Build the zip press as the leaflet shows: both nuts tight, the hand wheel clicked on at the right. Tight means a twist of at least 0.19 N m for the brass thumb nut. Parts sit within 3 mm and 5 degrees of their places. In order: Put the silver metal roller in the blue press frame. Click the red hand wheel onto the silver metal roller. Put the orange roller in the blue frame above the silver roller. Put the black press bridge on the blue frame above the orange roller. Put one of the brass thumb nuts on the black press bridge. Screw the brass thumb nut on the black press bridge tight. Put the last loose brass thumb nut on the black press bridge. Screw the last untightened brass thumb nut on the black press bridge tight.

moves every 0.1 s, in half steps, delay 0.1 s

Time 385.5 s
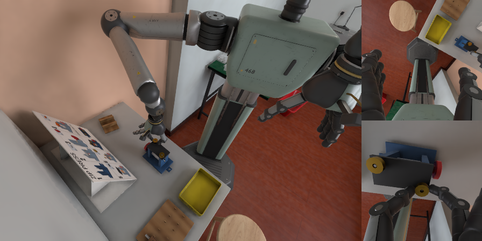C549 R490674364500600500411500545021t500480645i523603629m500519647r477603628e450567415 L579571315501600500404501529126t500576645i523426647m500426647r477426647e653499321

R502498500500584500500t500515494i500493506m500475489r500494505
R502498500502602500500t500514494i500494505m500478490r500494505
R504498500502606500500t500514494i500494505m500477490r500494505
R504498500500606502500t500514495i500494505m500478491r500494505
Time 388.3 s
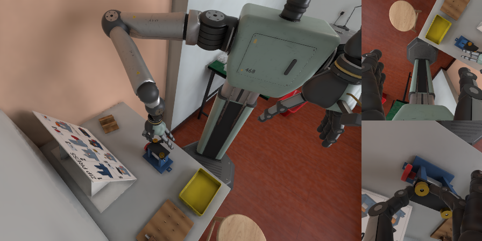C549 R490674363500600499600500497025t500478645i523587642m500521647r477586642e450568416 L579571315501600500404501529126t500576645i523426647m500426647r477426647e653499321

R502500502500382500500t500497500i500512491m500503500r500511492
R502498500498382500500i500511491r500509493
R502498502498382500500i500508493r500507494
R502498502498384500500i500505496r500506495
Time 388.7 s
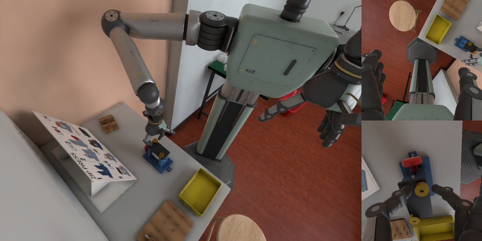C549 R490674363501600500573499569033t500474645i523597634m500525647r477597634e450568415 L579571315501600500404501528126t500576645i523426647m500426647r477426647e653499321

R502498502498382500500e500494494
R502498502498384500500i500502499
R502498500498384502500
R502498502498384502500
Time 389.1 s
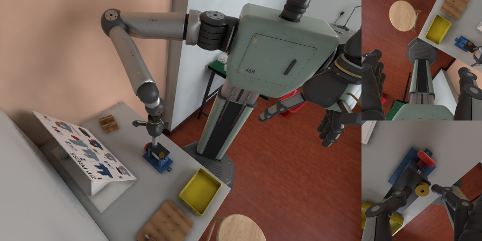C549 R490674363501600500482500598033t500474645i523603629m500525647r477603629e450567415 L579571315501600500404501529126t500576645i523426647m500426647r477426647e653499321

R502498502498382500500
R502498502500384500500
R502498502500382500500e499494490
R502498502498384500500
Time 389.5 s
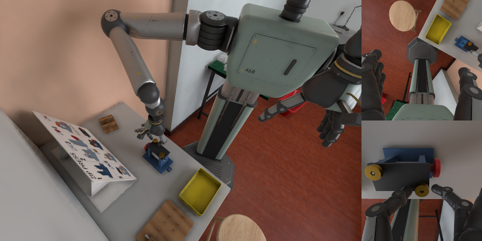C549 R490674363500600501412500548033t500474645i523603629m500525647r477603629e450568414 L579571315501600500404501529126t500576645i523426647m500426647r477426647e653499321

R502498500498382500500
R504498502498392500500
R502498502498432500500
R502498502
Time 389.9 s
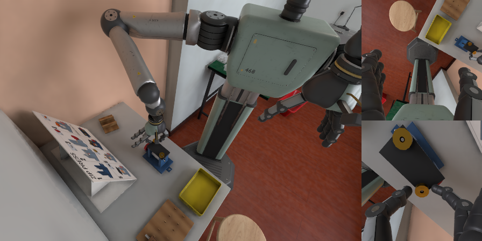C549 R490674363500600500405500469033t500474645i523603629m500525647r477603629e450567414 L579571315501600500404501529126t500576645i523426647m500426647r477426647e653499321

hold
hold
Rt500503500m500496500
Rt500505500m500495500
R502498502500502500500m500495500
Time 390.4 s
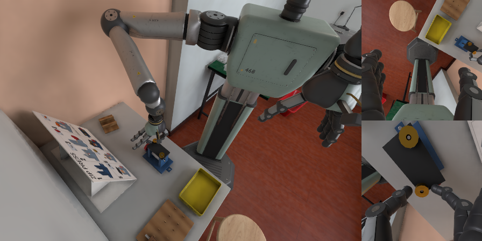C549 R490674363500600500406500465030t500475645i523603629m500523647r477603629e450567414 L579571315501600500404501529126t500576645i523426647m500426647r477426647e653499321

R502496502500504500500t500505500m500495500
Rt500505500m500495500
R502498502500510500500t500501500m500498499
R502498502502550500500t500505498i500499501m500490496r500499501
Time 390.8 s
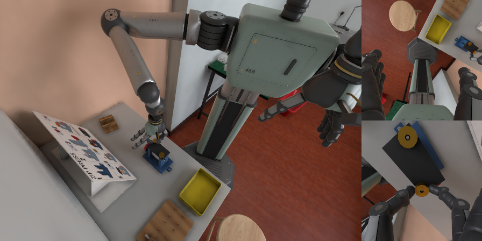C549 R490674363500600500405500468021t500480645i523603629m500519647r477603629e450567415 L579571315501600500404501529126t500576645i523426647m500426647r477426647e653499321

R502498502502594500500t500511496i500496504m500481492r500496504e501496490
R502498502502614502500t500515494i500492506m500476489r500492506
R502496502500618502500t500515494i500492506m500476489r500493506
R502498502500618500500t500516493i500494505m500476489r500494505
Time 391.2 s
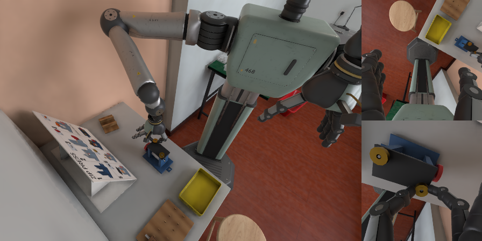C549 R490674364500600501403500525018t500481644i523599633m500517646r477599632e449566414 L579571315501600500404501529126t500576645i523426647m500426647r477426647e653499321

R502498502500618500500t500515494i500493504r500493505
R502496502502620500500i500493504m500477490
R502496500502620500500i500493504
R502498500502618500500i500493504r500495503e498498498
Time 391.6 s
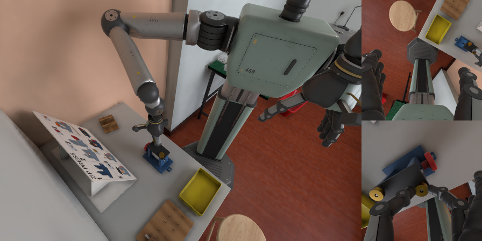C549 R490674364501600501469500595017t500481644i523588639m500516646r477590639e450567415 L579571315501600500404501529126t500576645i523426647m500426647r477426647e653499321

R502496500500618500500i500493504r500494503
R502496500500618502500i500493504m500478490
R502496500502618502500i500494503r500495502
R502496500502618500500t500514495r500495502
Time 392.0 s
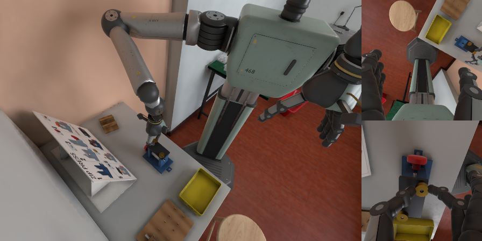C549 R490674364500600500555500583017t500482644i523581644m500517646r477584642e450568415 L579571315501600500404501529126t500576645i523426647m500426647r477426647e653499321

R502496500500616500500t500513495m500478491r500495502e500498500
R502496502500618500500
R502496502500618500500
R502496500502618500500m500479491
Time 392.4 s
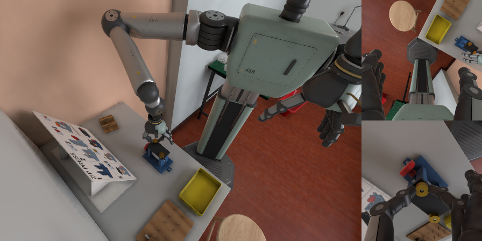C549 R490674364500600500600500509017t500482644i523578645m500517646r477579644e450568416 L579571315501600500404501529126t500576645i523426647m500426647r477426647e653499321

R502496500502610500500t500512495
R502496500500570500500m500480491e500498498
Rt500512496m500480492
hold
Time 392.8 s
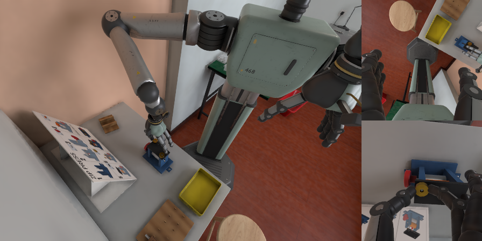C549 R490674364500600500586500448018t500482644i523578645m500517646r477578644e450568416 L579571315501600500404501529126t500576645i523426647m500426647r477426647e653499321

hold
Rt500506498m500490497
R502498500500498500500t500500499m500500501
R502498500500496500500m500501500
R502498502500488500500t500499500
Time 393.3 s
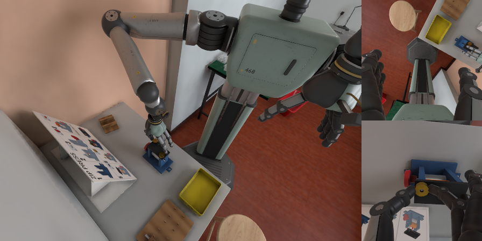C549 R490674364501600500586499449020t500480645i523578645m500518647r477578644e450568416 L579571315501600500404501529126t500576645i523426647m500426647r477426647e653499321

R502498502500452500500m500501499
R502498502498416500500t500499500
R502498502498398500500t500495500i500502499m500505500r500502499
R504498502498394502500t500494500i500512493m500506500r500512494e499494490
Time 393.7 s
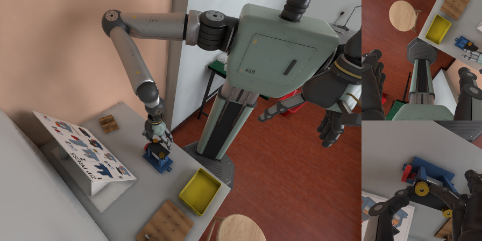C549 R490674363501600499600499491023t500479645i523578645m500520647r477578644e450568416 L579571315501600500404501529126t500576645i523426647m500426647r477426647e653499321

R504498502500394502500i500514492r500517491
R502498500500394500500t500498500i500514492m500502499
R502498502500394500500i500511492r500512491
R500498502498394500500i500510492m500499500
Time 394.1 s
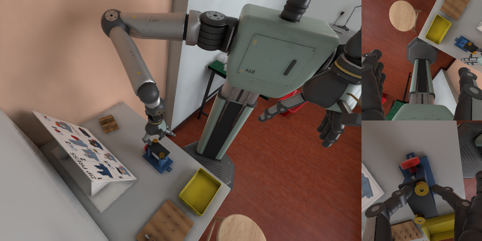C549 R490674363501600501576499565033t500474645i523593637m500525646r477595636e450567415 L579571315501600500404501529126t500576645i523426647m500426647r477426647e653499321

R502498504498394500500i500508494
R502498502498394500500
R502498500498394500500i500503498e501494490
R502498500498394500500
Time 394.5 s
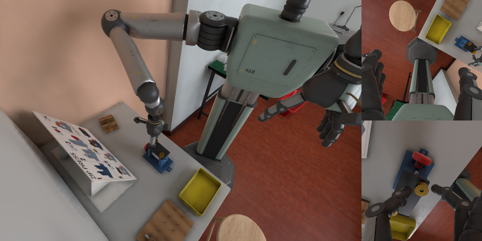C549 R490674364501600500515499599032t500474645i523602630m500524647r477596634e450568415 L579571315501600500404501529126t500576645i523426647m500426647r477426647e653499321

R502498502498394500500
R502498504498394500500
R502498502498396500500
R502498502500402502500
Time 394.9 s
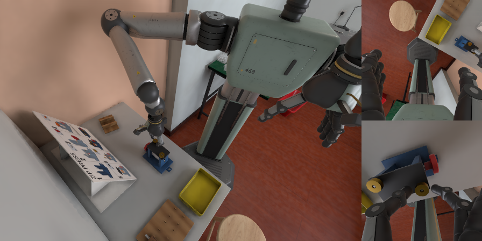C549 R490674364501600500432500573032t500474645i523603629m500524647r477596635e450567415 L579571315501600500404501529126t500576645i523426647m500426647r477426647e653499321

R502498502500438502500
R504498500500478500500
hold
hold
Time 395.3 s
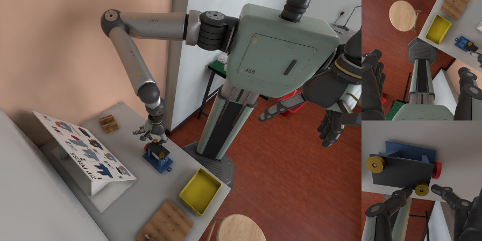C549 R490674364500600501410500543032t500474645i523603629m500524647r477596635e450567414 L579571315501600500404501529126t500576645i523426647m500426647r477426647e653499321

Rt500501500m500498500r500506495
Rt500504500m500495500
R502500502498502500500
R500500502498504500500t500504500m500495500r500503497
Rt500504500m500495500
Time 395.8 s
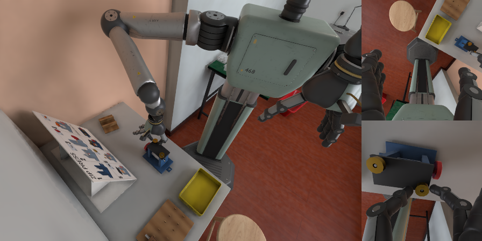C549 R490674363500600500410500544026t500477645i523603629m500520647r477601630e450567414 L579571315501600500404501529126t500576645i523426647m500426647r477426647e653499321

R502498502500510500500t500504500
R502498500502546500500t500504500m500499500
R502498500502584500500t500507498i500499501m500488495r500501499e499494490
R502498502502602500500t500514494i500496504m500476489r500499501
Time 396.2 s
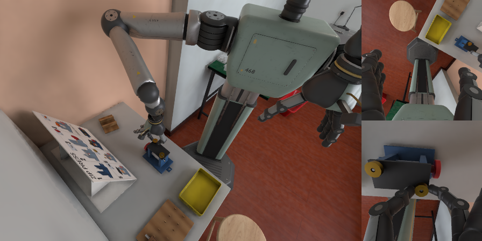C549 R490674363500600500418500558021t500480645i523603629m500518647r477600632e450568415 L579571315501600500404501529126t500576645i523426647m500426647r477426647e653499321

R502498502500604500500t500516493i500492506m500472486r500495504
R502498502500604502500t500515494i500493506m500475488r500494505
R504496502502606502500i500494505m500475489r500493505
R504496500502604500500i500493505m500476490r500494504
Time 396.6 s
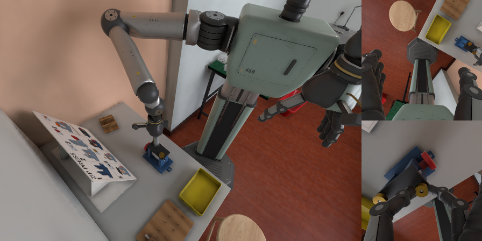C549 R490674364500600500483500599017t500481644i523596634m500516646r477595635e450567415 L579571315501600500404501529126t500576645i523426647m500426647r477426647e653499321

R502498500500604500500t500514495m500477490
R502496500500606500500t500513495r500495503
R502496500500606500500i500495503m500478490r500494503e500496498
R502498500500606500500t500512496i500494503m500479491r500494503
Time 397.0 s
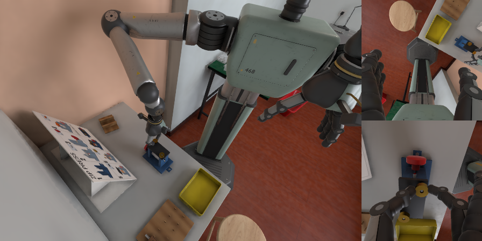C549 R490674364501600500558499581017t500481644i523589639m500517646r477589640e450568415 L579571315501600500404501529126t500576645i523426647m500426647r477426647e653499321

R502496500500606500500r500495503
R502496500502606500500t500511496i500495503r500495503
R502498500502606500500i500495502m500480492r500495502
R500498500500606500500r500498501
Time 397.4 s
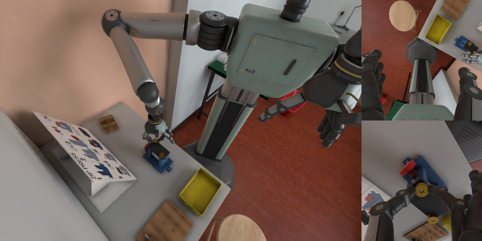C549 R490674364501600500597499525018t500481644i523584642m500517646r477583643e450568416 L579571315501600500404501529126t500576645i523426647m500426647r477426647e653499321

R500496500500598500500t500511496m500481492r500499500
R500496500500560500500t500510496i500498501r500498500
R500498500500520502500m500481492
R500498500500504502500
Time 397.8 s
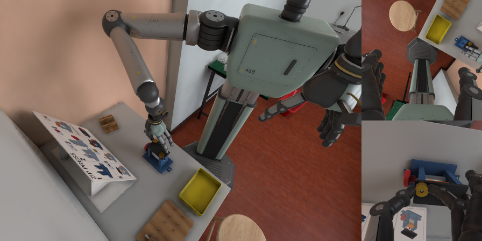C549 R490674364501600499587499451018t500481644i523579644m500517647r477579645e450568416 L579571315501600500404501529126t500576645i523426647m500426647r477426647e653499321

Rm500482493
hold
Rt500507498m500486495
R500496500500498500500t500502499m500495498
R500496500500496500500t500499500m500501500
R500498500500494500500
